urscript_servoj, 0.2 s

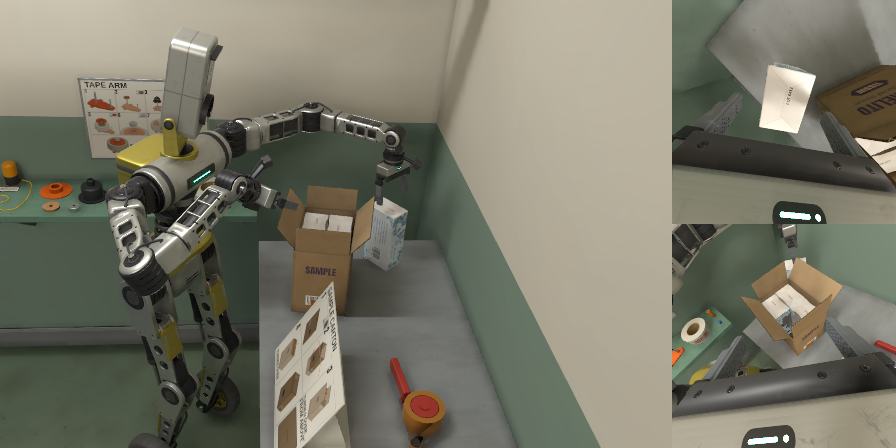R joints 92 43 -67 126 104 -54 3, 335 26 465, 9 82 -57, 99 -11 0, 110. L joints 90 70 -89 69 92 -86 -19, 476 519 269, 10 -3 -99, -30 -95 0, 110. Torso joints 476. Base. Camera 1122 -1228 1400, -36 74 -56, 88 47 7
servoj([1.6077, 0.7532, -1.1610, 2.2057, 1.8095, -0.9385, 0.0575]) # right
rq_move(0) # right
servoj([1.5755, 1.2303, -1.5550, 1.1976, 1.6003, -1.4939, -0.3380]) # left
rq_move(1) # left
set_torso([0.476])
set_base([0.000, 0.000, 0.0000])

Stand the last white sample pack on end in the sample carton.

servoj([1.4957, 1.2355, -1.5638, 1.2104, 1.6044, -1.4065, -0.3252]) # left
set_base([0.000, 0.000, 0.0002])
